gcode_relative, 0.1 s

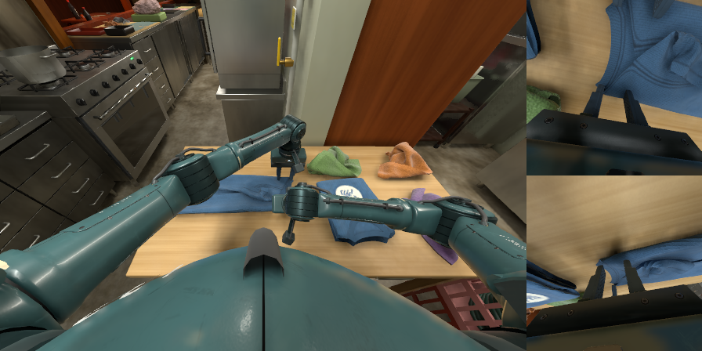R 410 -80 830, 52 0 -85, 0 100 0, 33. L 533 -80 825, 1 0 -100, 0 100 0, 36. Base. Head 0 49. Camera 107 0 1317, 66 0 -75, 0 -100 0

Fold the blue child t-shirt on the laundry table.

T1 G91 G1 X1.4 Y0.1 Z-0.8
T2 G91 G1 X0.1 Y0.0 Z-1.6 A0.0 B0.0 C0.0 S31.6
